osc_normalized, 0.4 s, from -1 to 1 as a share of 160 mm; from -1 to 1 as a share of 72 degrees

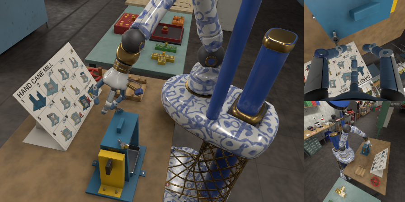R 243 449 244, 15 41 -90, 33 84 44, 47, tips 0 -30 146, 27 16 147, -28 16 146. Base. Camera -218 883 807, 40 -65 -65, -81 -58 8

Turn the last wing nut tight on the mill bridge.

[-0.117, -0.176, 0.004, 0.000, 0.000, 0.000, 0.32, 0.000, 0.000, 0.000, 0.000, 0.000, 0.000, 0.000, 0.000, 0.000, 0.000, 0.000, 0.000]
